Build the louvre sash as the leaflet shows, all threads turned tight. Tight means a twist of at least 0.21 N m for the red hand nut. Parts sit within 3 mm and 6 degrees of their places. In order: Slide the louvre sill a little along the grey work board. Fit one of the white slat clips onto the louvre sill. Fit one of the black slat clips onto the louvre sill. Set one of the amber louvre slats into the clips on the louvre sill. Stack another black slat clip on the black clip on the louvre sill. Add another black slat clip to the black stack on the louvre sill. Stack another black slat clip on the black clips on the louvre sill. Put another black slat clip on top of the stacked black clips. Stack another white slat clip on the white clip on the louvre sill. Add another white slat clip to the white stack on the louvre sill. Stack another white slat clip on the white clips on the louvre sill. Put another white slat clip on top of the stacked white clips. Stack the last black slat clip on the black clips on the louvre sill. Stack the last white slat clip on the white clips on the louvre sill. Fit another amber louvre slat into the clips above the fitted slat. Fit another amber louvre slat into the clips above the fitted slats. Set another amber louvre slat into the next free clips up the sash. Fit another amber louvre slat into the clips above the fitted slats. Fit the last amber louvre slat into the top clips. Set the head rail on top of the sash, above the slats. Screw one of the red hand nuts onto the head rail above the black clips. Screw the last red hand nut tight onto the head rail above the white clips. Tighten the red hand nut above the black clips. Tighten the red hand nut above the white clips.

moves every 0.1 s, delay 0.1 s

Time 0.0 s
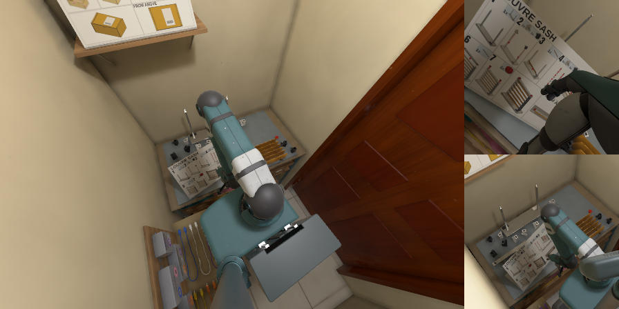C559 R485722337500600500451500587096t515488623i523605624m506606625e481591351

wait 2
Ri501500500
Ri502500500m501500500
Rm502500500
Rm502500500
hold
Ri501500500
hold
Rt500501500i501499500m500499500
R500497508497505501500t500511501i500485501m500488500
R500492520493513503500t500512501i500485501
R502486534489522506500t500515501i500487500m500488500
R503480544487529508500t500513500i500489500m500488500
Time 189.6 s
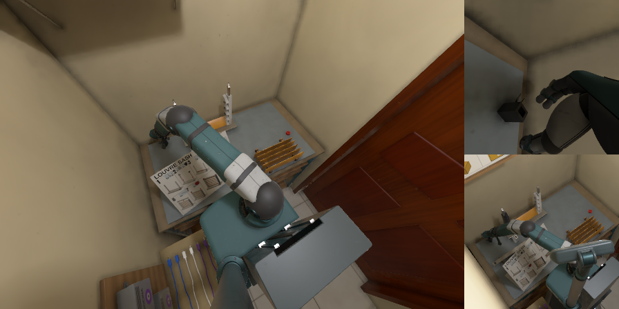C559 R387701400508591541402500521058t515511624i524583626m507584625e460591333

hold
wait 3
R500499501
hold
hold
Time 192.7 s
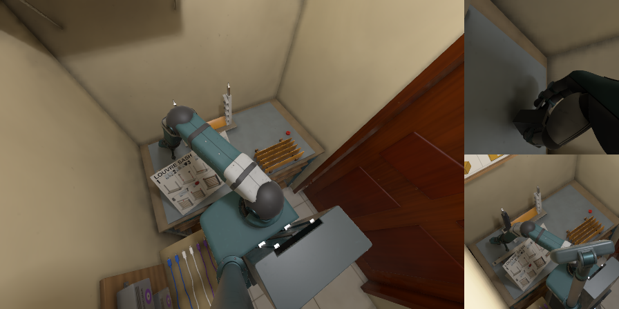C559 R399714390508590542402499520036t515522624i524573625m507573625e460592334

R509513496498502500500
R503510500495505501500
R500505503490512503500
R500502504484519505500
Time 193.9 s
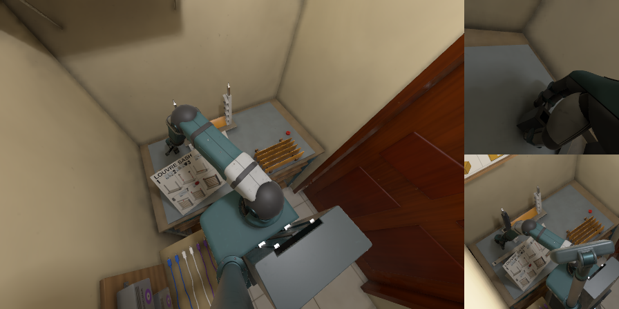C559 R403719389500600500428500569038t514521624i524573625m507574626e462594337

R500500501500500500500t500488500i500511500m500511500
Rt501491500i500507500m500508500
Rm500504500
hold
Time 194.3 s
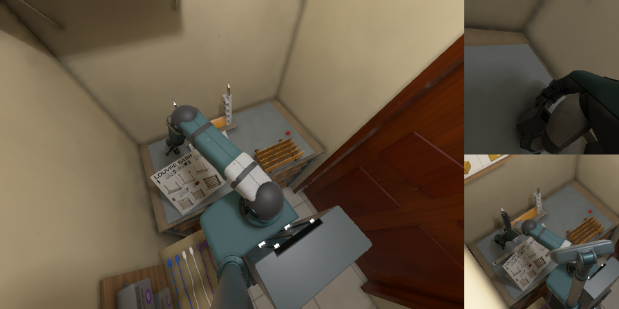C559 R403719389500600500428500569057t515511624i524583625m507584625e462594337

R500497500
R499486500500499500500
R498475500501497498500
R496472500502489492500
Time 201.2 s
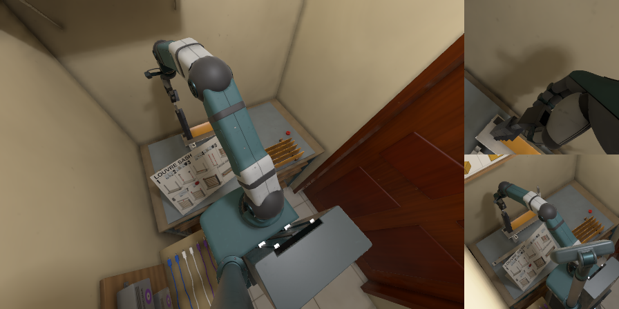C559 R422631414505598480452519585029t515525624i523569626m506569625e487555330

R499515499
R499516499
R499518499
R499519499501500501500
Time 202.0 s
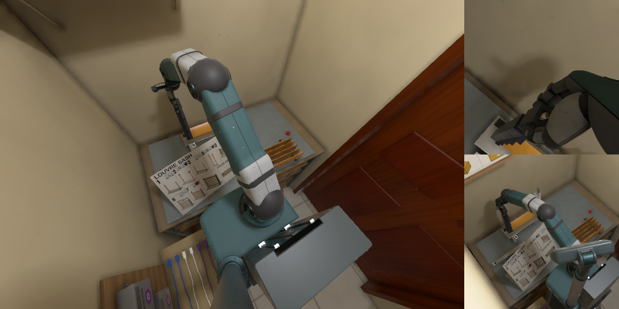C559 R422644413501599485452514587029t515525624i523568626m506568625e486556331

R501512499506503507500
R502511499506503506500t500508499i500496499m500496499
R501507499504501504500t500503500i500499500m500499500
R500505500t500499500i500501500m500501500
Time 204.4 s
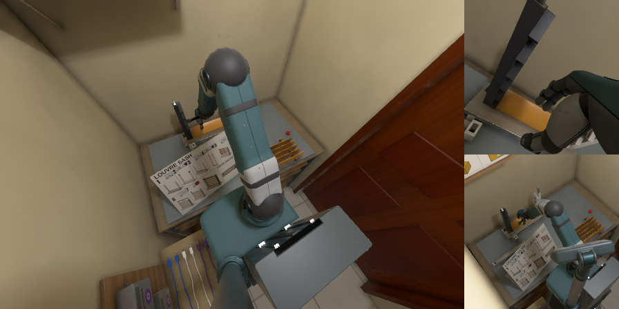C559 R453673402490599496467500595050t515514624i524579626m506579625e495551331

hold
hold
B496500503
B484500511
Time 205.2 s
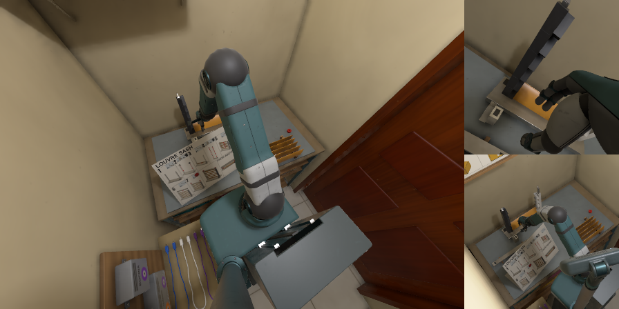C559 R453674402490599497467500595050t515514624i524579626m506579625e495551334

hold
hold
R500500500
hold
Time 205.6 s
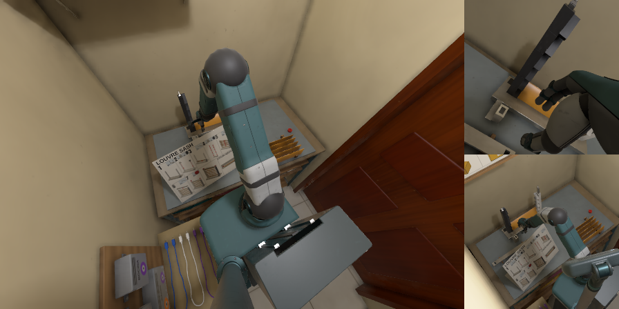C559 R454675401490599496467500595050t515514624i524579626m506579625e496552331

hold
hold
hold
hold
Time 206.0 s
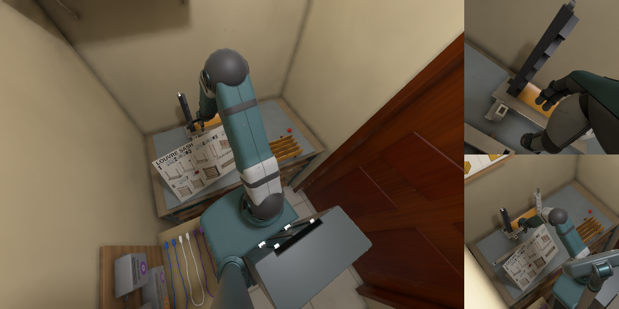C559 R453675402490599496467500595050t515514624i524579626m506579625e495552331

B502500498
B512500488
B525499474
R500502503 B533499466
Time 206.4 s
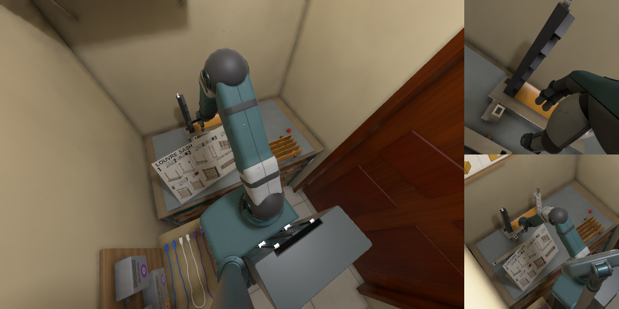C559 R453674402490599497467500595050t515514624i524579626m506579625e495551331

B528499473
hold
R501497496
hold
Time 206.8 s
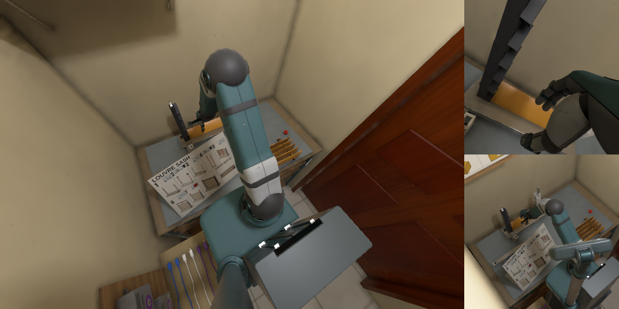C559 R454675402490599496467500595050t515514624i524579626m506579625e495552331

hold
hold
hold
hold
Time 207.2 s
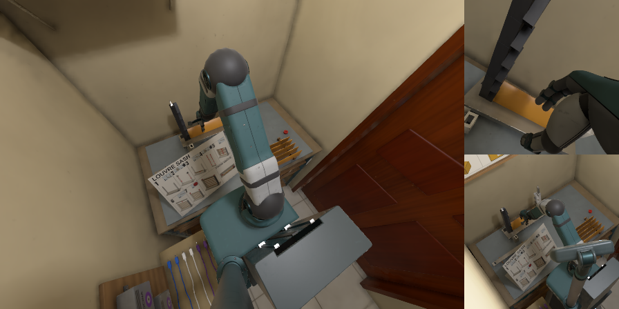C559 R454675402490599496467500595050t515514624i524579626m506579625e496552331

hold
hold
B498500500
B490500498
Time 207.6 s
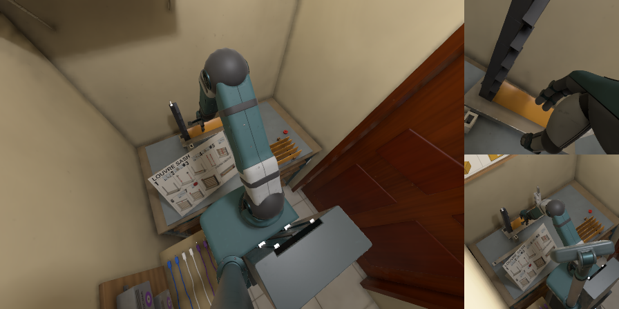C559 R454675402490599496467500595050t515514624i524579626m506579625e495552331

B477500495
B468500491
B470500490
B483500493
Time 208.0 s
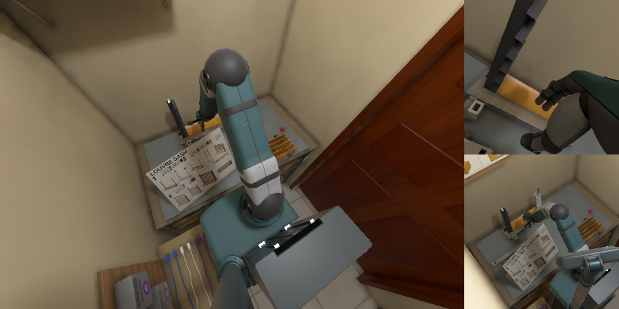C559 R453675402490599496467500595050t515514624i524579626m506579625e494552333

hold
hold
hold
hold
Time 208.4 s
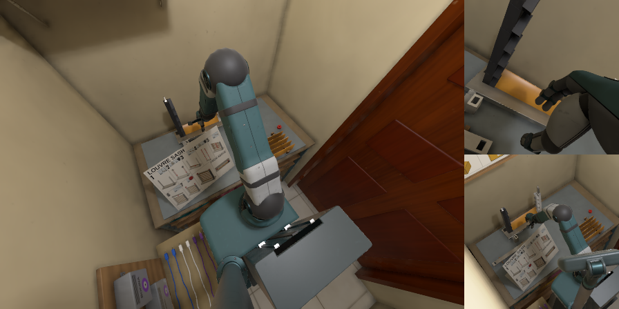C559 R454675402490599496467500595050t515514624i524579626m506579625e496552331

hold
hold
hold
hold
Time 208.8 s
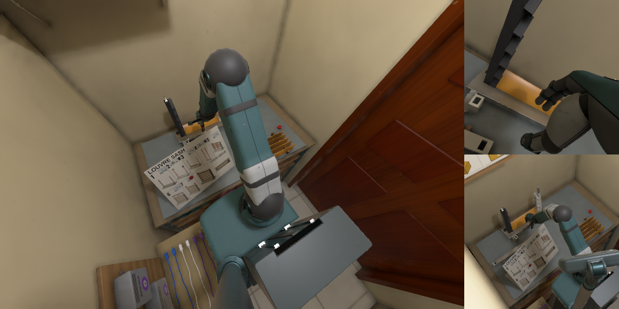C559 R454675402490599496467500595050t515514624i524579626m506579625e496552331

B501500500
B508500501
B521500504
B532500507
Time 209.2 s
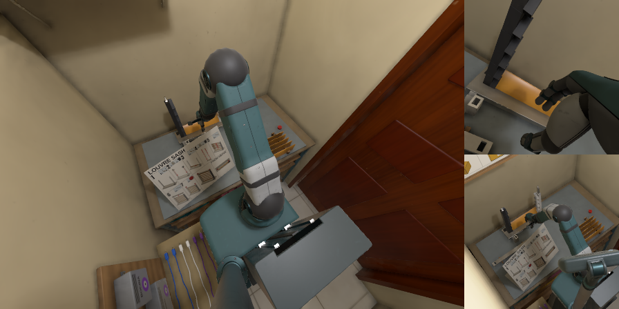C559 R453674402490599497467500595050t515514624i524579626m506579625e495552333

B532500509
B520500507
hold
hold
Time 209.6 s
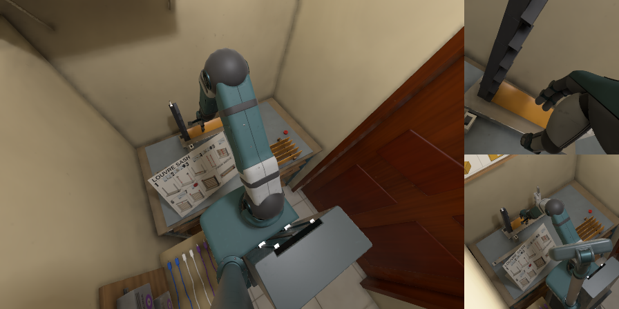C559 R454675401490599496467501595050t515514624i524579626m506579625e496552330

hold
hold
hold
hold
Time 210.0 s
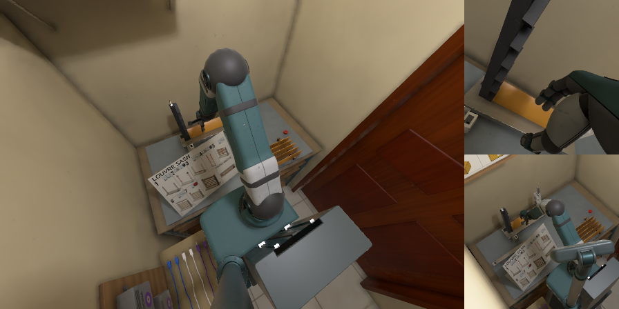C559 R454675402490599496467500595050t515514624i524579626m506579625e496552331

hold
hold
hold
hold
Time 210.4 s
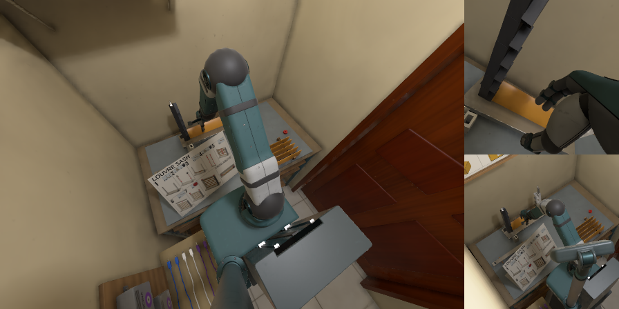C559 R454675402490599496467500595050t515514624i524579626m506579625e495552331

B498500500
B488500500
B474500500
B466500499
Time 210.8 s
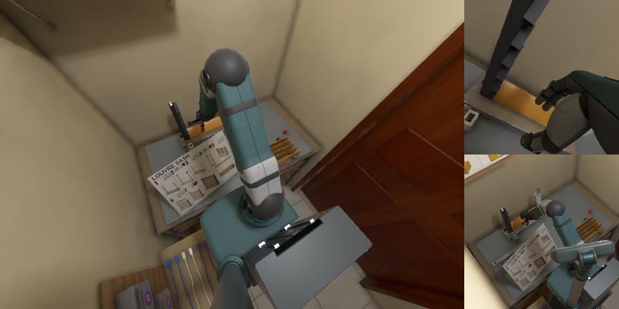C560 R454675401490599496467501595050t515514624i524579626m506579625e496552331

B470500497
B484500497
hold
hold
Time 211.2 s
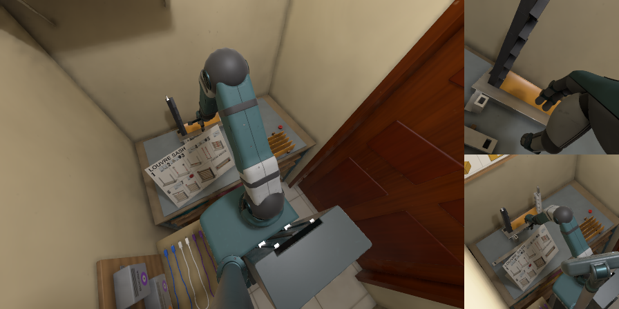C559 R453674402490599497467500595050t515514624i524579626m506579625e495552332

hold
hold
hold
hold
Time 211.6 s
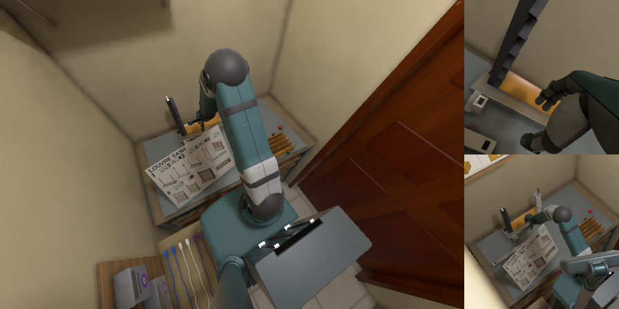C559 R453675402490599496467500595050t515514624i524579626m506579625e495552332

hold
hold
B501500500
B509500500
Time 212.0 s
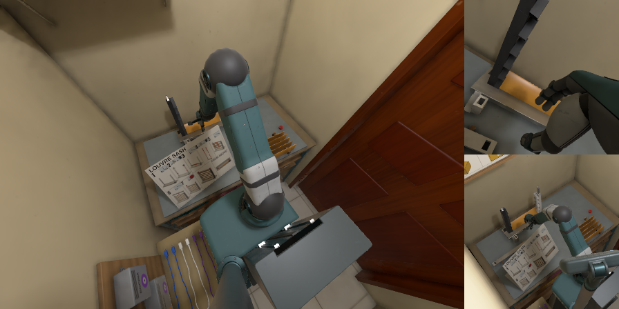C559 R453675402490599496467500595050t515514624i524579626m506579625e495552332

B523500501
B533500503
B532500504
B519500503
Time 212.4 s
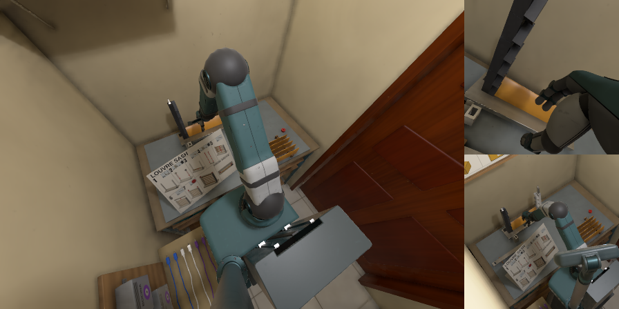C559 R454675402490599496467500595050t515514624i524579626m506579625e497552329

hold
hold
hold
hold
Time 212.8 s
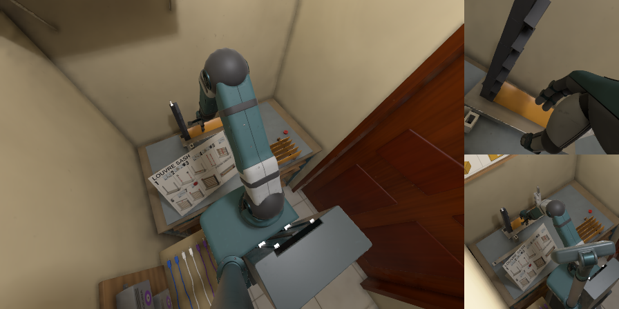C559 R453674402490599496467500595050t515514624i524579626m506579625e495552332

hold
hold
hold
hold
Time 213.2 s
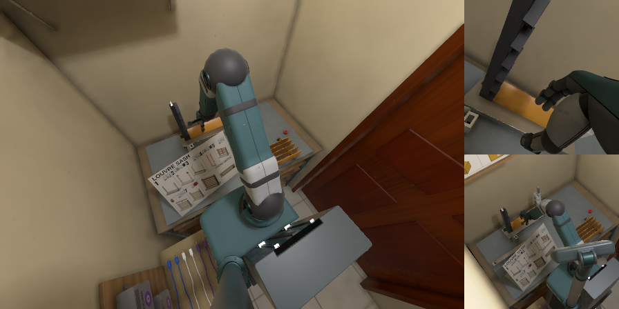C559 R453675402490599496467500595050t515514624i524579626m506579625e495552332

R494510496499498499500t500503500i500497500m500498500
R488520491497496498500t500504500i500498500
R481530488496495497500t501508499i500496499m500496499
R477536486496494497500t500502500i500499500m500499500
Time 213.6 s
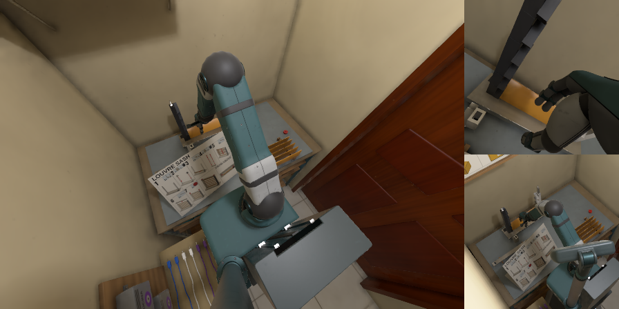C559 R450680399492599493464503593046t515517624i524577626m506578625e493554333

R476538484496493497500t500506500i500496500m500497500
R478535485496493497500t500498501i500500501m500500501
R482527488497495497500
R487519491498496498500i500501500
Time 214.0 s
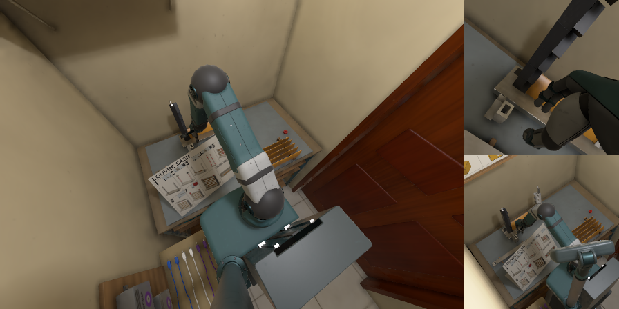C559 R442695393498599487456511589040t515520624i524575626m506575625e485563338

R493510495
hold
R499500499
hold
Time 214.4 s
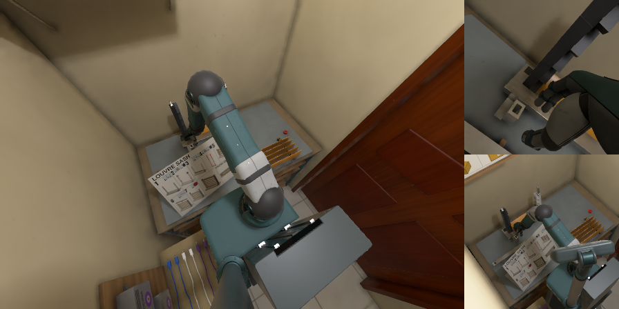C559 R439699392499599486454512588043t515518625i524575626m506576626e482567339

hold
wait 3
R500500499
hold
hold
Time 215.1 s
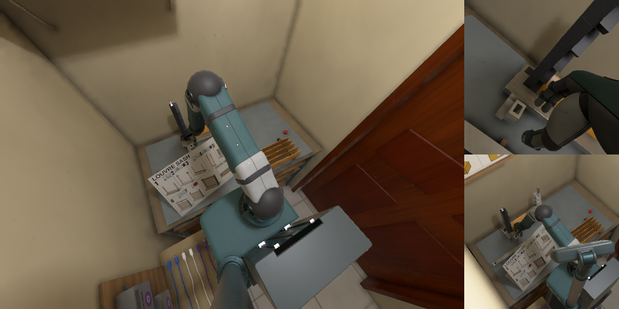C559 R439699391499599486454512588043t515518625i524575626m506576626e481567338

hold
R492509505500499500500
R485518509
R483524508499499500500
R485523506500499500500
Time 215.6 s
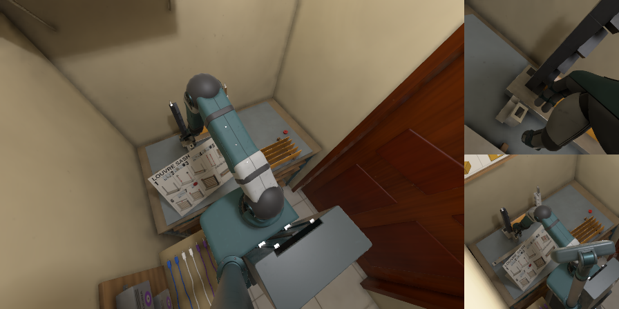C559 R436702393499599486453512587043t515518625i524575626m506576626e479571340

R490521502500498500500
R493520498
R495517496
R497514496
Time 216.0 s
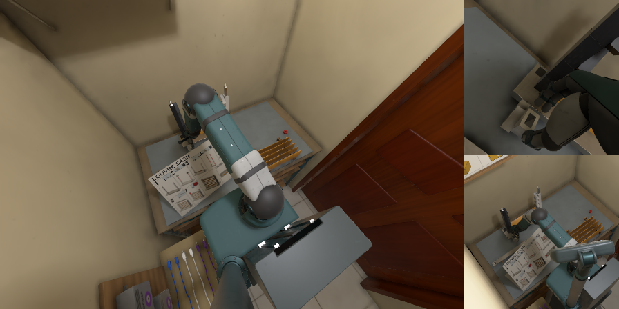C559 R431711394500599485451513586043t515518625i524575626m506576626e475580343

R499509497
R500505498500499500500t500506500i500494500m500494500
R499502499
R499501499i500494500m500494500
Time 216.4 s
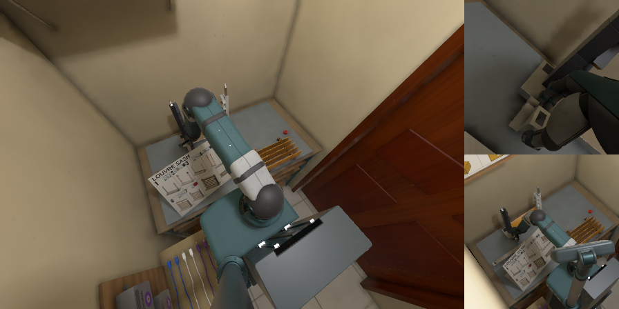C559 R431716393500599485451513586041t515519625i524574626m506575626e474583343

R500501500t500505500i500494500m500494500
hold
Rt500504499i500498499m500498499
Rt500510498i499497499m500497498
